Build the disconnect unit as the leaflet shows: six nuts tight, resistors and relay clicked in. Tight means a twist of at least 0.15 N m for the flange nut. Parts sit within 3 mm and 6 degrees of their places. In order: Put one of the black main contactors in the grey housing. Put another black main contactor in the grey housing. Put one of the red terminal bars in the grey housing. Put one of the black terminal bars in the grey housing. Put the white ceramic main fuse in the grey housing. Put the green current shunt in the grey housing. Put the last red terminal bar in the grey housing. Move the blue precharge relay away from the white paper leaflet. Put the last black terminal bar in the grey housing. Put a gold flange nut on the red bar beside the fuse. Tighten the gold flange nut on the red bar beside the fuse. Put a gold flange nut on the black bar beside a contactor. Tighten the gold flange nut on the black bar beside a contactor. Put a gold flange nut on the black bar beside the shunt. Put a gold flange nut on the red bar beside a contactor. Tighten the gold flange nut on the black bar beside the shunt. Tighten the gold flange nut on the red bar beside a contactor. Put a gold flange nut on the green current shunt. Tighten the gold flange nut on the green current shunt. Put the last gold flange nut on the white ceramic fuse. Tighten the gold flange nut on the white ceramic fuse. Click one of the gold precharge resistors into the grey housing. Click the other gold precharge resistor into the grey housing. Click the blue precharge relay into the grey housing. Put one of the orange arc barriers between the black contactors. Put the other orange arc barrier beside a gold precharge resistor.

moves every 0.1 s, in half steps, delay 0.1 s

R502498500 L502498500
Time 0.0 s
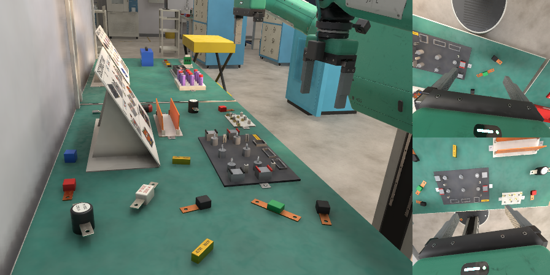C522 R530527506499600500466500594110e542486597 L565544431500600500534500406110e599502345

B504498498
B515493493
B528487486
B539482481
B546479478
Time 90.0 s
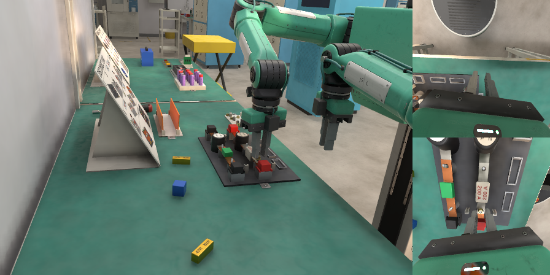C522 R540590456499600499589501546018e534508544 L579579447501600500509500400018e607537359

R501460582500462498500
R499476611499450498500
R500492623500444500500 L499498504498496501500
R501500628500440500500e505494620 L488500506498486501500
R501502628500438498500 L473500508500470500500
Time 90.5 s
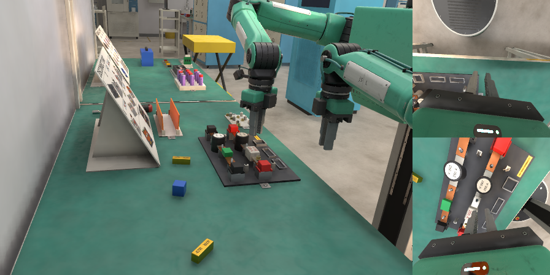C522 R539584480499600499563501577018e533503567 L578579447500600500512500401018e607537360

R500504630502440499500 L447502514500444500500
R500504630502440500500 L427504522500422500500
R498504629500440500500e539506624 L416504525500412500500
R500504630500440500500e549508624 L412504525500408502500
R501502628502440500500e557508618 L413504523498408501500
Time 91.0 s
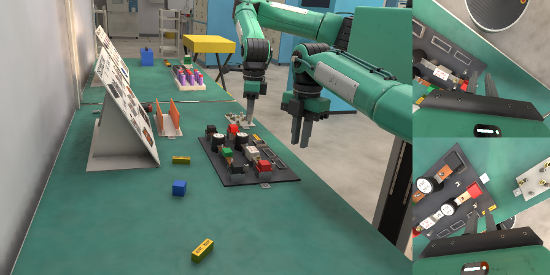C522 R538585514500600499512502599018e540503601 L561580452501600500568499427018e598539366

R501502626502440500500e566514614 L417508522500408502500
R500504623500440500500e576514612 L423518521500416502500
R501508617500444500500 L436530518500430502500
R500518605502450500500 L461532509500456502500
R500528586502458500500 L485528503500482502500
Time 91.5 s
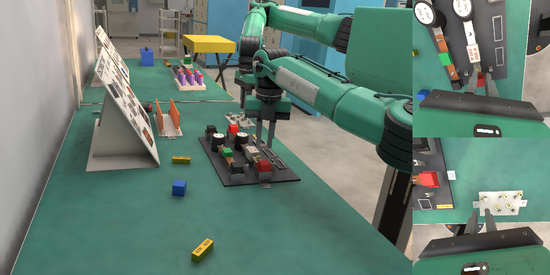C522 R538587547499600498459502591018e559507633 L540585457501600500600499492018e588543377

R502534552502474499500 L498518500
R501530521502490500500
R501518504
hold
hold
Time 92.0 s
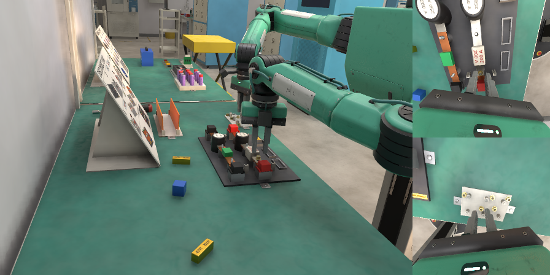C522 R538594557500600499445501583018e568512642 L539589457501600500600499496018e587546378

R502496499500500500500
hold
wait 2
R503498497 L503498497
R503498495 L503498495
hold
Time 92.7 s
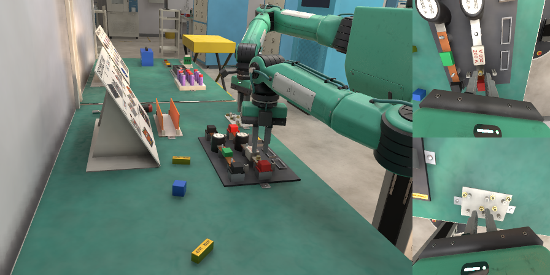C522 R538594557500600499445501583018e568512641 L539589457501600500600499496018e587546378

hold
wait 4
L500504498501516502500e500494498
L499512498501530502500
L499516498501524502500
L500518498
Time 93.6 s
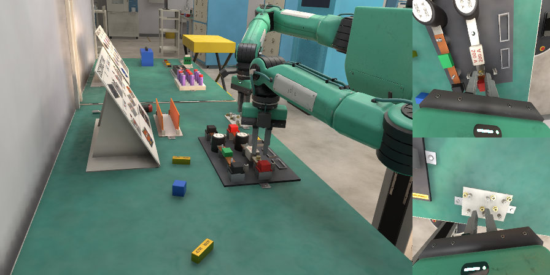C522 R538594556500600499445501583018e567512641 L539590457500600500599500485018e588545377

L502512499
L502504500500500500500
hold
hold
L502498499500500500482
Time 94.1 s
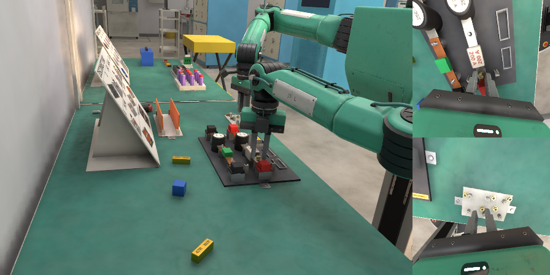C522 R538594556500600499445501583018e567512641 L539593457500600500598501481018e588546378

hold
hold
hold
R500498500 L502498499500508500500
R498494510500502500500 L502498499500546500500
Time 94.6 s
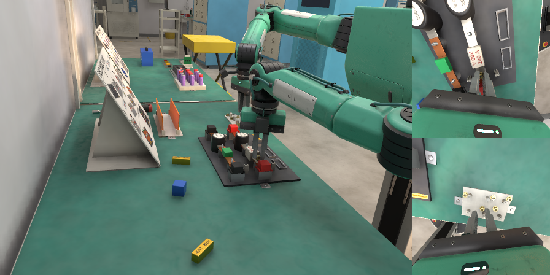C522 R538594556500600499445501583018e567512641 L539593457500600500598500481009e588546378

R495488523500504500500 L502498499500586500500
R491486539500508500500 L502498499500608500500e497482497
R489492547500510500500 L502498499500612500500
R492502533 L500498498500612502500
R497510512 L500498500500610502500
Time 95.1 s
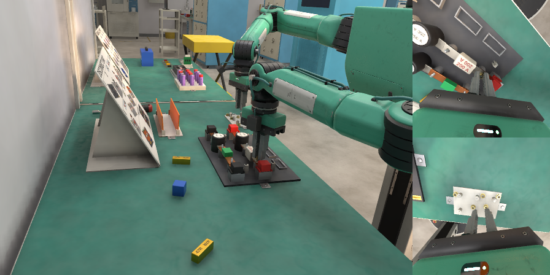C522 R536592564500600499449501586018e574513646 L539593457500600501559501419009e588543377

R500510500502500500500 L500498500500612500500e494480501
L500498500500612500500
L500498500500612502500
L502498500500612502500
L502498500500610500500
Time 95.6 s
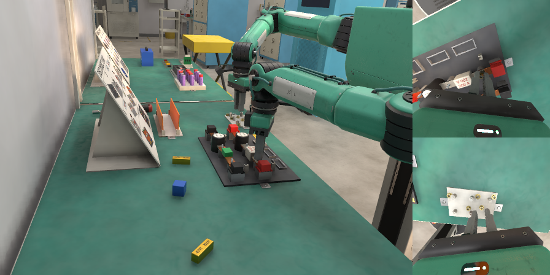C522 R535594565500600499450501586018e574514647 L539593457500600500460500408009e587539376

L502498500500610500500e496484501
L502498500500612502500
L501498502500612502500
L501498502500612500500
L501498502500614500500e496484501
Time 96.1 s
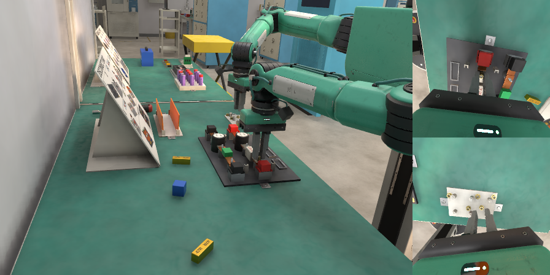C522 R535594565500600499450500586018e574514647 L539593456500600500401500487009e587536376

L501498502500612500500
L504498501500612500500
R502498500 L504498501500612500500
L504498501500614500500
L504498501500614500500
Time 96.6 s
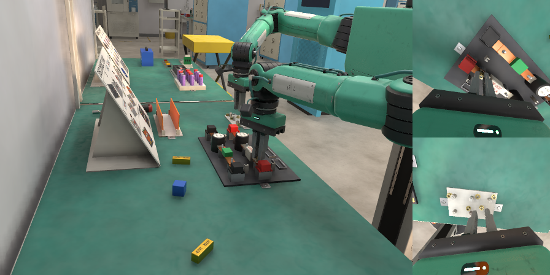C522 R535594566500600499450501586018e574514647 L539593457499600500439500579009e586533376

L504498501500612500500e498486500
L504498501500612500500
L504498501500604500500
L504498499500566498500
hold
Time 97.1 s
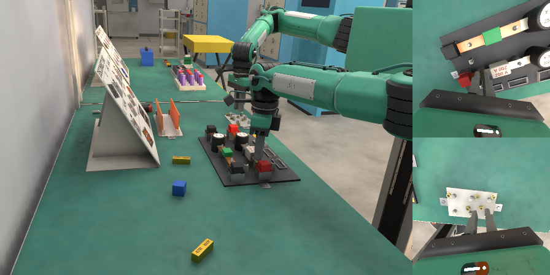C522 R535594566500600499450501586018e574514647 L539593457499600500536500593009e586530376

L504498499
L504498499500500500500
hold
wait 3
R504504499500526502500e495496495
R504514499500548502500
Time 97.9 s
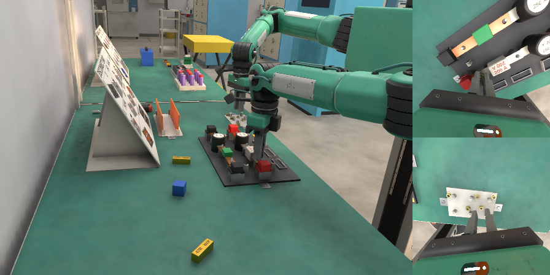C522 R535594566500600499450501586018e574514647 L539593457499600500546500589009e586530376

R504518499500538500500
R502522500
R502520500
R502516499
R502508499
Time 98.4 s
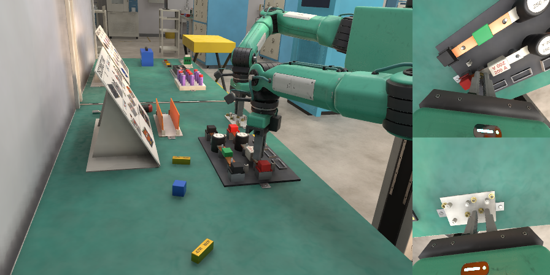C522 R535599566499600499472501596018e573515646 L539593457499600500546500589009e586530376

hold
hold
R502498499500500500482
hold
hold
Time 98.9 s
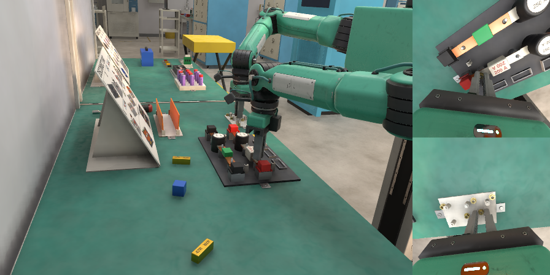C522 R535601566500600499472501596010e573515646 L539593457499600500546500589009e586530376

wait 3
L504498499500498500510
L504498499500498500509
hold
hold
R502486499 L502498499500474500500
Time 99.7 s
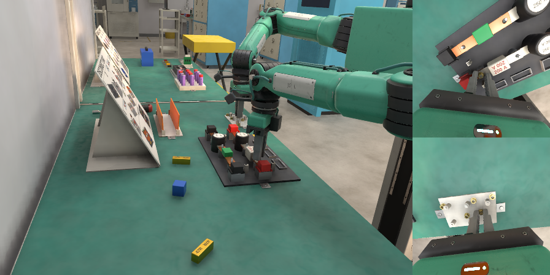C522 R535601566500600499472501596010e573515646 L539593457499600500545500589018e586530376

R502466499 L502498499500428500500
R495452478501496502500 L502498499500394500500e500504500
R482448444502488500500 L502498499500384500500
R471454413500480500500e425466435 L500500498500382500500
R465468395500476500500e412468412 L500502498502384500500
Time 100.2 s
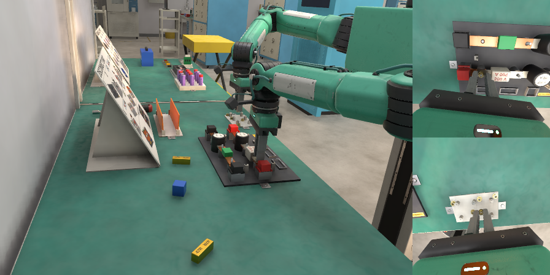C522 R533592560499600500468500595010e569512643 L539592457500600500480500598018e586531376

R461476386500474500500e410472401 L500500498502382500500
R460480382500472500500e416480394 L502498499500382500500
R460482380498472501500e425486390 L502496500500382500500
R462486382498472501500e435492390 L504498501500382500500
R461486384500472502500 L502498500500382500500
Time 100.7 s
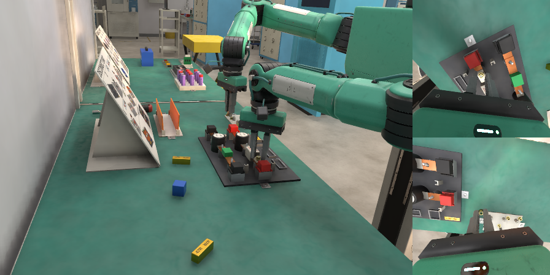C522 R523586530500600500446500584010e547505617 L539593457500600500404500527018e586535376

R461488386500474502500 L502498500500384500500
R465494393498476501500 L502498499500384500500e500508502
R469506404498476501500 L502498500500382500500
R477518431500482502500 L502498500500382500500
R488526464 L502500500500382500500
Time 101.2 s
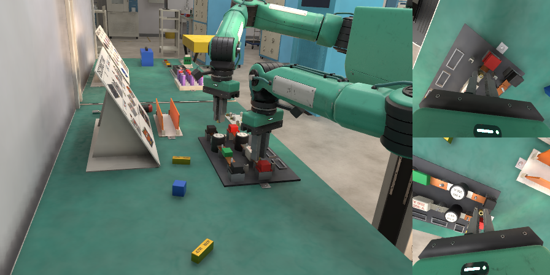C522 R513585501500600499427500569010e536506589 L539593457500600500431500427018e587537376

R494522488500498502500 L502498500500382500500e501514502
R500510500 L503498503500384500500
R501502502 L501498502500384500500
L502498500500382500500e501516502
L502498500500380502500
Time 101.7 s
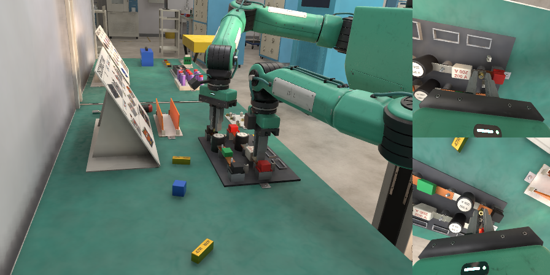C522 R511589496499600499425500566010e534509583 L539593457500600500532500405018e587542377

L502498500500382502500
L502498500502382500500e503518503
L502500500502382500500
L502498500500408500500
L502498500500456500500
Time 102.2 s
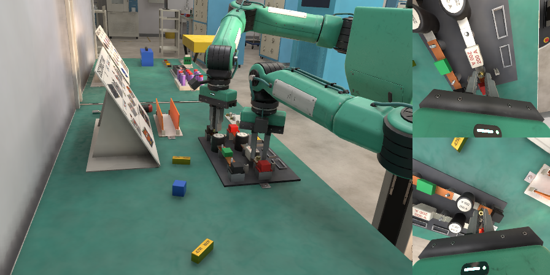C522 R511589496499600499425500566010e534509584 L539593457500600501599500486018e588546377

hold
hold
hold
hold
R501498502 L501498502
Re500498500
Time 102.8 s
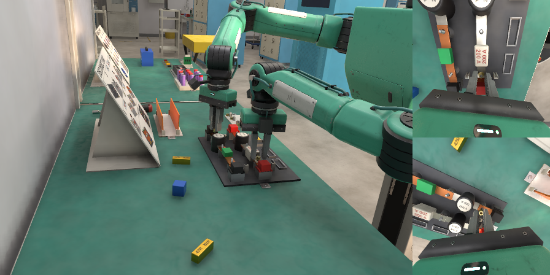C522 R511589496499600499425500566010e534509584 L539593457500600501600500505018e589548378

L501498502
hold
hold
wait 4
R501502502
R499506504500498498500
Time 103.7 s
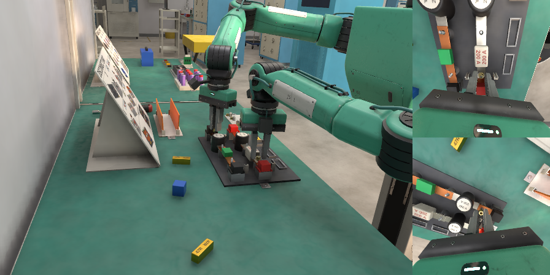C522 R511589496499600499425500566010e534509584 L539593457500600501600500505018e588548378

R500506502
hold
hold
hold
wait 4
R501498502500502502500
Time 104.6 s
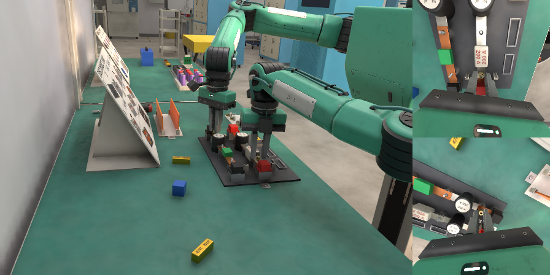C522 R511590496500600500424500565010e534509583 L539593457500600501600500505018e588548378

R501504502
R502512500
R502514500
R500512500
R500506500
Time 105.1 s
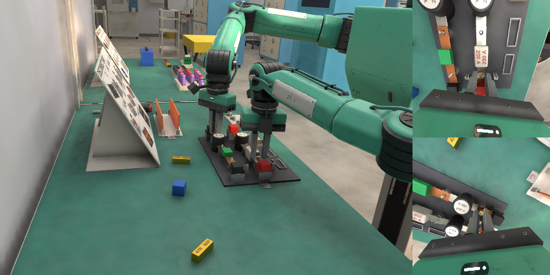C522 R511593497499600499425500566010e534510583 L539593457500600501600500505018e588548378

hold
hold
L502500500500500500482
hold
L502498500
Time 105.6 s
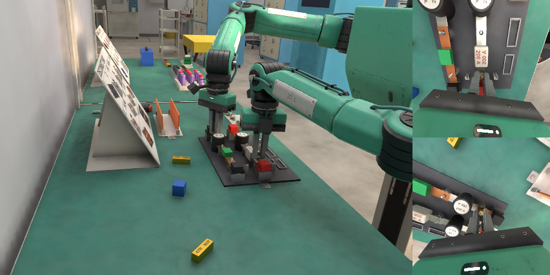C522 R511593497499600499425500566010e534511583 L539593457500600501600500505010e588548378

hold
R500506500500524500500 L502498500500526500500
R500502500500568500500e499496494 L502498500500572500500
R500500500500602500500 L502498500500606500500
R500500500500612502500 L502498500500616500500e494478499
R500500502500614502500 L502498500498618500500
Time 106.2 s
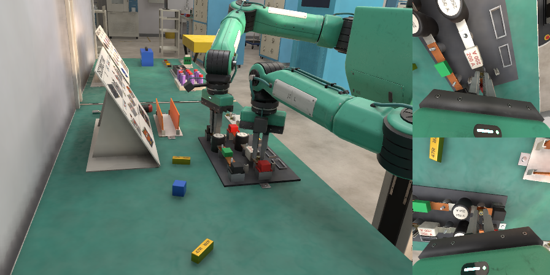C522 R511593496500600500458500591010e534510583 L539593457500600501592501461009e588546378

R500500502500612502500e499494494 L502498500500616502500
R500500502500612500500 L500498500500616500500
R500500502500614500500e500490492 L500498500500618500500
R500500502500614500500 L500500502500618500500
R499500504501614502500 L500500502500616502500e496482499
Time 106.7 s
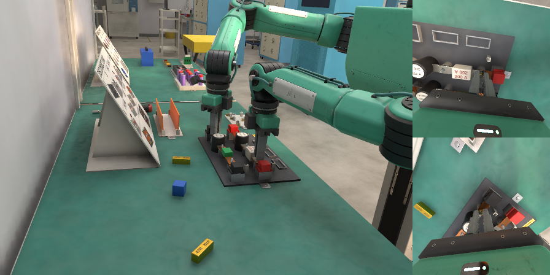C522 R511593496500600500558501582010e534507582 L539593457500600501508501400009e587541377

R499500504502614500500 L500500502500618502500
R501500504500612500500 L500500502500618502500
R501500504500612500500e500488490 L501500502500616500500
R501500504502612500500 L501500504500616500500
R501500504502614500500 L501500504500618502500
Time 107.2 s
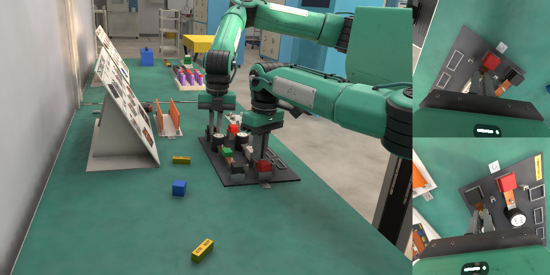C522 R511593496500600499600500492010e534504581 L539593456500600500415500447009e587537376

R501500504502612500500 L501500504500618502500e495488503
R503500505500612500500 L501500504500616500500
R503500505500612500500e501486488 L503500505500616500500
R503500503502614500500 L503500505500618500500
R503500503502612500500 L503500505500618500500
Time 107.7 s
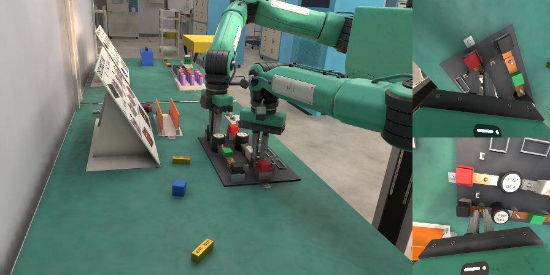C522 R510593496500600499543500410010e535500579 L539593456500600500414500550009e586534376

R503500503500612500500 L503500503500620500500e498488500
R503500503500612500500 L503500503500618500500
R503500503500612500500e502482482 L503500503500618500500
R504500501500614498500 L503500503500620500500
R504500501500588498500 L503500503500592500500
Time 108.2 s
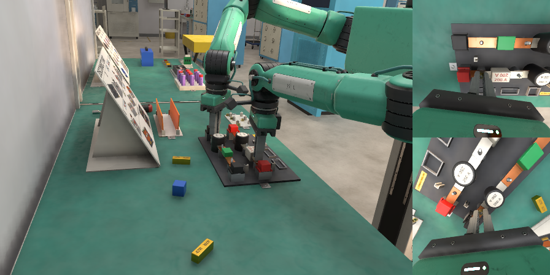C522 R510593496500600499444499417010e535495577 L539593457499600500505500600009e586531376

R504500501500542500500 L503500503500544500500
R502500500500510500500 L504500501500512500500
hold
hold
R502500500500500500510 L504500501500498498510
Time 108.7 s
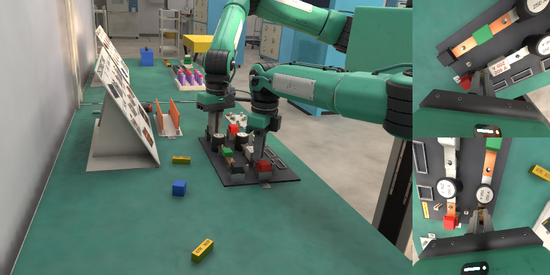C522 R510593497500600499416500446010e536493575 L539593457499600500546500589009e586530376

R502500500500500500508 L504500501500498498509
hold
R502498500500498500500
R502498500500472500500 L502498500500474500500
R502496500500426500500 L502498500500428500500e497500503
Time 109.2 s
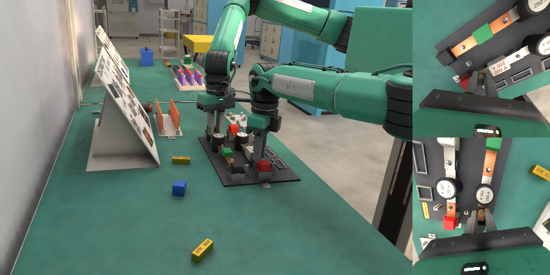C522 R511593497500600499416500446018e536493575 L539593457500600501545500589018e586530376

R502496500500396500500 L502498500500394500500
R502498500500384500500e495522505 L501498502500382500500
R502498500500382500500 L502498500500382500500
R502498500500382500500 L502498500500384500500
R501500502500382500500 L502500500500382500500
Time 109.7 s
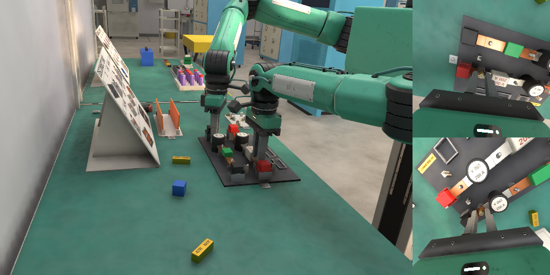C522 R511593496500600500490500401018e535498577 L539593457500600501459499591018e586532376

R501498502498384500500e497518505 L502498500500384500500e499510504
R502498500498382500500 L502498500500382500500
R502498500500384500500 L502498500500384500500
R502500500500382500500 L502500500500382500500e499514504
R502498500500382500500e498516501 L501498502500382500500
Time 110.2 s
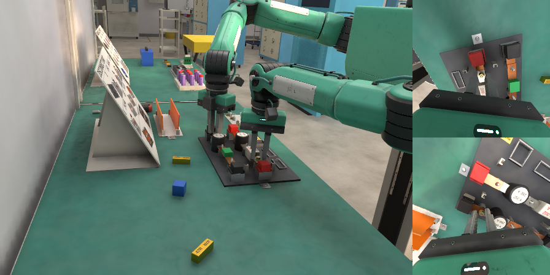C522 R511593497500600501583500445018e534503580 L539593457499600500400499506018e587535376

R502498500500382500500 L501498502500382500500
R502498500498384500500e498512501 L502498500500384500500e500512502
R502500500498384500500 L502500500500384500500
R502498500500382500500 L502498500500382500500
R502498500500384500500 L502498500502382500500e501514502
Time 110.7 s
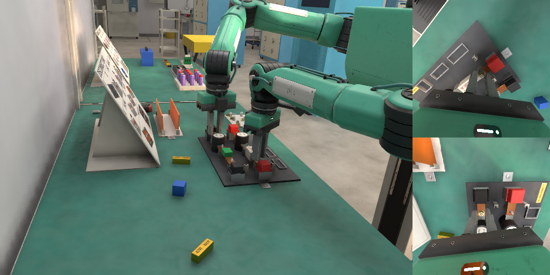C522 R510593497499600500587501549018e534506581 L539593457499600500449500414018e587538377

R500498500500384500500 L502498500502384500500
R502498500500382500500e498512500 L502498500500382500500
R502498500500384500500 L502500500500384500500
R502500500500382500500e499508498 L502498500500384500500
R502500500500384500500 L502500500500384500500
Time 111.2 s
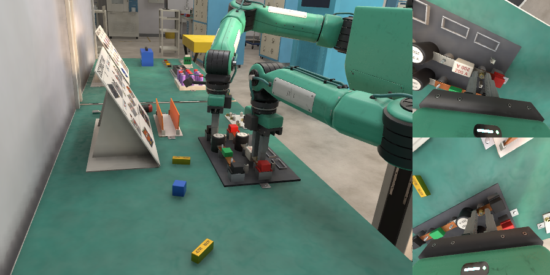C522 R510593496499600500497500600018e534509583 L539593457499600500553500415018e587543377

R502498500500382500500 L502498500502382500500e503518503
R501498502500382500500 L502500500502382500500
R502498500500408500500 L502498500500406500500
R502498500500456500500 L502498500500456500500
hold
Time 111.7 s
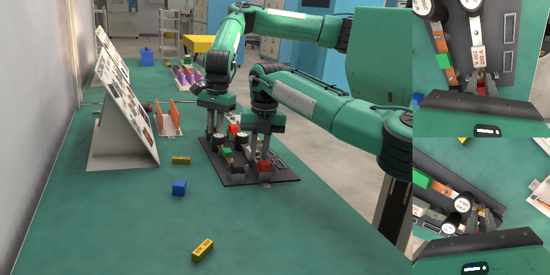C522 R510593497500600499414500550018e534511584 L539593457500600501600500500018e588548378

hold
hold
R502498500500500500482 L502498500500500500482
hold
hold
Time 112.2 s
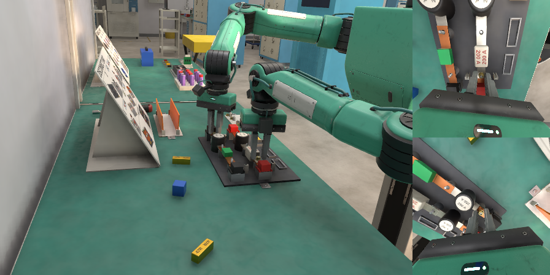C522 R511593496500600499411500545011e534512584 L539593457500600501600500506010e589548378

hold
R502498500500528500500 L502498500498526500500e496490501
R502498500500574500500 L502498500498572500500
R500498500500604502500e500488492 L502500500500606500500
R500498500500616502500 L502500500500616500500
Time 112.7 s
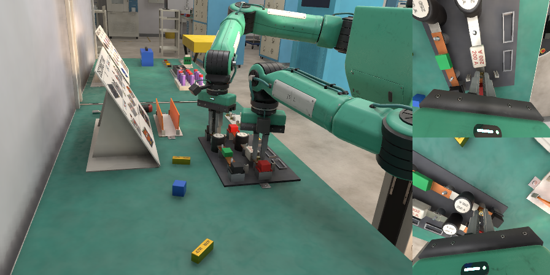C522 R511593496500600499425500566010e534511583 L539593457500600500598500482009e588546378

R500498502500618500500 L502500500500618500500e494478499
R500498502500618500500 L501500502500618500500
R500498502500618500500 L501500502500618500500
R500498502500618502500e500490492 L501500502500618500500
R500498502500616502500 L501500502500616500500
